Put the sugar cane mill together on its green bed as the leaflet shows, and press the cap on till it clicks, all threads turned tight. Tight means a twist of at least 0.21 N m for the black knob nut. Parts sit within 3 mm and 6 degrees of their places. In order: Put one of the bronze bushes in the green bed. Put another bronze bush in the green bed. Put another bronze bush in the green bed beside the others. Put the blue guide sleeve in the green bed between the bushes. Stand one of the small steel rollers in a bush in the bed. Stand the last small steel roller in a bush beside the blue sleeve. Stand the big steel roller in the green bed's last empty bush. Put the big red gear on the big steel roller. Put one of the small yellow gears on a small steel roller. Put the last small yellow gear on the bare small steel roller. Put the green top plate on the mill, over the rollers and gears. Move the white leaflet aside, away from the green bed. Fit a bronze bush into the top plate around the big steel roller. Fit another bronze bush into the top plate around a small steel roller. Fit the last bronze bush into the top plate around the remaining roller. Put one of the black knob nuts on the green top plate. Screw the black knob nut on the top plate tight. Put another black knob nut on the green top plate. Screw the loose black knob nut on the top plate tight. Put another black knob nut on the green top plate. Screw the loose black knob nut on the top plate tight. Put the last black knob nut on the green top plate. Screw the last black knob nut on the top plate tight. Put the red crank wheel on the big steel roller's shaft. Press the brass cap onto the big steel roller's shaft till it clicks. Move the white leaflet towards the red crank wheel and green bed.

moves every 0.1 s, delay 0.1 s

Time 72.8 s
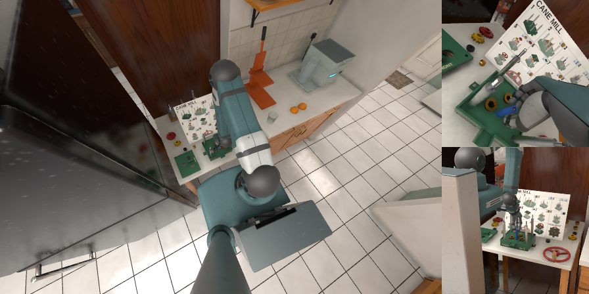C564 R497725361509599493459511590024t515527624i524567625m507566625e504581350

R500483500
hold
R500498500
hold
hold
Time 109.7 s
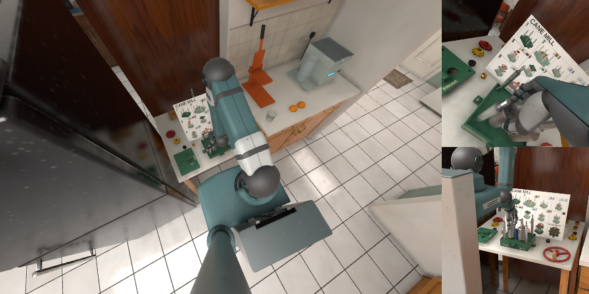C564 R488721363501600497460503591040t515518625i524573625m506573625e499579347

R500501499
hold
hold
hold
R501500500t502516497i499492499m500493498
Rt500501500i500499500m500499500
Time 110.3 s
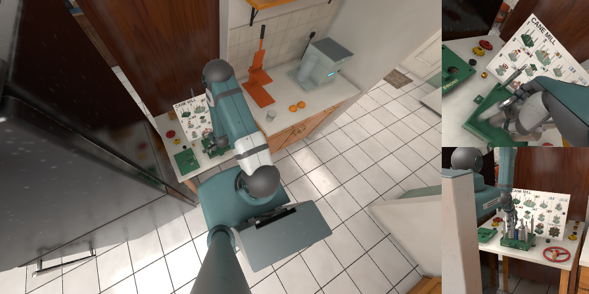C564 R488722363501600497460503591040t515518625i524573625m506573625e499580348

Rt500498500i500502500m500502500
Rt499496500i500504500m500504500
Rt500492500i500509500m500509500
Ri500509500m500509500
Rt500497500i500505500m500505500
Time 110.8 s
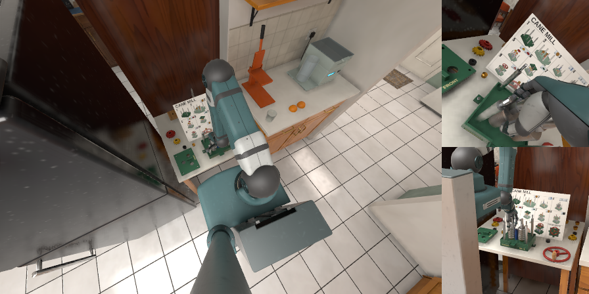C564 R488721363501600497460503591053t515512625i524580626m506580626e499580348

Ri500501500
Rt500502500i500499500
hold
R500495500
R500486500
R500475500
R500467499
